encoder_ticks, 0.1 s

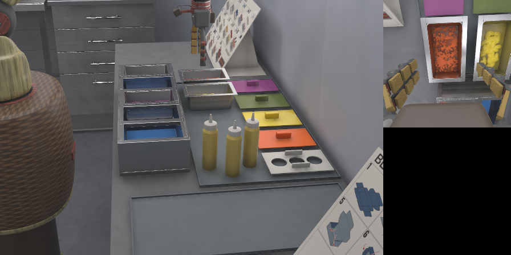R joints -39 40 25 63 -1 52 37, 597 452 130, 0 -1 -100, 5 -100 1, 118. Torso joints 355. Base. Camera 424 -1225 749, 8 88 -47, 100 -8 1
1607,2505,2332,2762,2040,2639,2464,118,355,0,0,2048

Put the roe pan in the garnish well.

1606,2521,2332,2750,2042,2626,2464,118,355,0,0,2048
